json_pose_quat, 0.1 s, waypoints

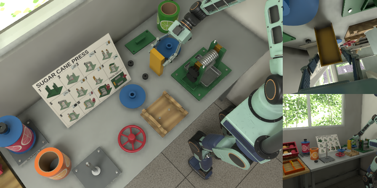R 520 139 905, -5 88 -46, -100 -6 0, 89. Base. Camera 42 625 1982, 32 -25 -91, -63 -78 -1
{"arm": {"position": [0.520, 0.139, 0.905], "rotation": [0.357, -0.623, 0.586, 0.376], "gripper": 0.089}, "base": [0.000, 0.000, 0.000]}

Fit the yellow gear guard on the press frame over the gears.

{"arm": {"position": [0.520, 0.142, 0.908], "rotation": [0.327, -0.642, 0.599, 0.350]}}
